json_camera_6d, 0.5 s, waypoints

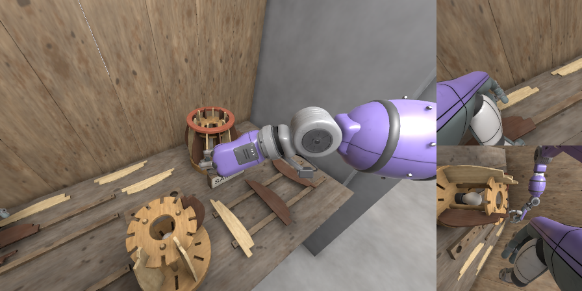R -8 37 410, -45 4 89, -82 38 -42, 16, tips 14 31 125, 24 62 126, 6 62 125, -10 40 66. L -601 229 454, 23 59 78, 46 64 -61, 45, tips 15 -6 121, 15 -88 122, 6 -43 74, -10 -40 66. Base. Camera 557, 0 -77 -64
{"right": {"position": [-0.008, 0.037, 0.410], "rotation": [0.357, 0.923, 0.141, -0.821, 0.382, -0.424], "gripper": 0.016, "thumb": [0.014, 0.031, 0.125], "index": [0.024, 0.062, 0.126], "middle": [0.006, 0.062, 0.125], "ring": [-0.010, 0.040, 0.066]}, "left": {"position": [-0.601, 0.229, 0.454], "rotation": [0.858, -0.499, 0.126, 0.462, 0.639, -0.615], "gripper": 0.045, "thumb": [0.015, -0.006, 0.121], "index": [0.015, -0.088, 0.122], "middle": [0.006, -0.043, 0.074], "ring": [-0.010, -0.040, 0.066]}, "base": [0.000, 0.000, 0.000]}

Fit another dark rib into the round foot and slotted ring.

{"right": {"position": [-0.008, 0.037, 0.409], "rotation": [0.357, 0.923, 0.142, -0.821, 0.382, -0.425], "gripper": 0.017, "thumb": [0.015, 0.031, 0.125], "index": [0.024, 0.063, 0.126], "middle": [0.006, 0.062, 0.125], "ring": [-0.010, 0.040, 0.066]}, "left": {"position": [-0.668, 0.246, 0.460], "rotation": [0.842, -0.344, 0.416, 0.540, 0.540, -0.646], "gripper": 0.045, "thumb": [0.015, -0.006, 0.121], "index": [0.015, -0.089, 0.122], "middle": [0.006, -0.043, 0.074], "ring": [-0.010, -0.040, 0.066]}, "base": [0.000, 0.000, 0.000]}
